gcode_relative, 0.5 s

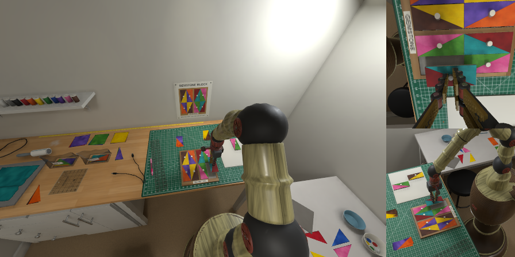R 483 -117 69, 0 -1 -100, 99 -16 0, 10. Base. Camera 55 166 863, 69 -22 -69, -30 -95 0

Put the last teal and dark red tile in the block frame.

G91 G1 X-19.2 Y19.7 Z-4.9 A0.0 B0.0 C0.0 S0.3
